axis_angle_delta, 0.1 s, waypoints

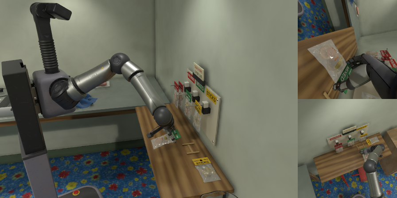R 450 -434 85, 42 -14 -90, 35 94 2, 65, tips 13 1 105, 18 78 106, 3 79 105, -10 78 102. Base. Camera -91 -1182 688, 45 79 -41, 86 -50 -2

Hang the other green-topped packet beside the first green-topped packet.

position: 0.9 2.3 3.5; rotation: -0.36 -0.93 -0.01 16.5; gripper: 5.0; thumb: 0.0 0.9 0.0; index: 0.0 -0.5 0.0; middle: 0.0 -0.3 0.0; ring: -0.1 -0.2 0.0
base: 0.0 0.0 0.0
